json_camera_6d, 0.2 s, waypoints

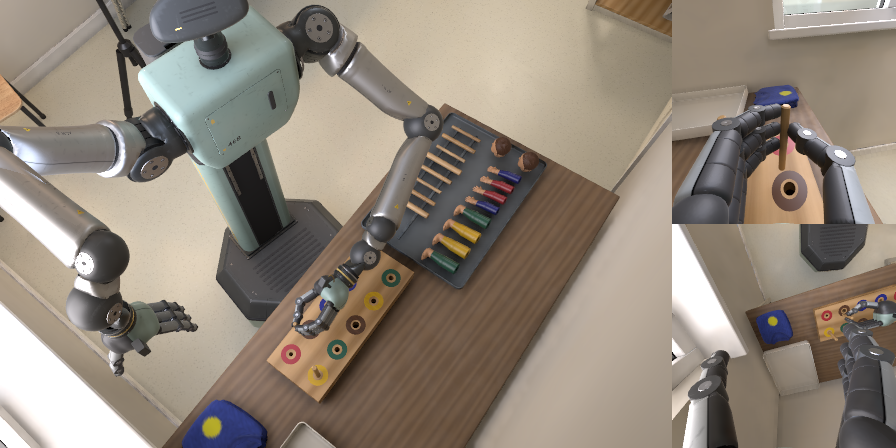R -340 220 1023, 6 43 90, 76 -60 24, 126, tips 0 -75 145, 23 74 147, 0 74 147, -23 74 147. L -85 247 1351, -68 73 -9, -67 -56 48, 5, tips 0 12 145, 23 -11 146, 0 -10 147, -23 -10 147. Base. Camera 1454, -6 -44 -90
{"right": {"position": [-0.340, 0.220, 1.023], "rotation": [-0.641, -0.672, 0.370, 0.765, -0.600, 0.236], "gripper": 0.126, "thumb": [0.000, -0.075, 0.145], "index": [0.023, 0.074, 0.147], "middle": [0.000, 0.074, 0.147], "ring": [-0.023, 0.074, 0.147]}, "left": {"position": [-0.085, 0.247, 1.351], "rotation": [-0.300, -0.391, -0.870, -0.670, -0.563, 0.484], "gripper": 0.005, "thumb": [0.000, 0.012, 0.145], "index": [0.023, -0.011, 0.146], "middle": [0.000, -0.010, 0.147], "ring": [-0.023, -0.010, 0.147]}, "base": [0.000, 0.000, 0.000]}

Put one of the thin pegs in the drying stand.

{"right": {"position": [-0.340, 0.220, 1.023], "rotation": [-0.641, -0.672, 0.369, 0.765, -0.600, 0.235], "gripper": 0.126, "thumb": [0.000, -0.075, 0.145], "index": [0.023, 0.074, 0.147], "middle": [0.000, 0.074, 0.147], "ring": [-0.023, 0.074, 0.147]}, "left": {"position": [-0.106, 0.277, 1.346], "rotation": [-0.179, -0.402, -0.898, -0.753, -0.531, 0.387], "gripper": 0.000, "thumb": [0.000, 0.002, 0.141], "index": [0.023, -0.006, 0.144], "middle": [0.000, -0.005, 0.144], "ring": [-0.023, -0.004, 0.145]}, "base": [0.000, 0.000, 0.000]}
